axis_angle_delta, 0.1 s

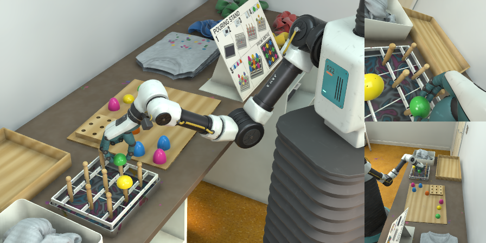R 568 -299 101, 0 1 -100, 93 -37 0, 32, tips 15 22 124, 24 70 125, 6 68 125, -10 43 56, -22 41 51. Base. Camera 921 855 1025, -36 -75 -56, -90 43 0

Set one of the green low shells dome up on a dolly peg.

position: 0.0 0.0 0.0; gripper: 1.7; thumb: 0.0 0.5 -0.1; index: 0.0 -0.4 -0.1; middle: 0.0 -0.1 0.0; ring: 0.0 0.0 0.0; little: 0.1 -0.1 0.1
base: 0.0 0.0 0.0
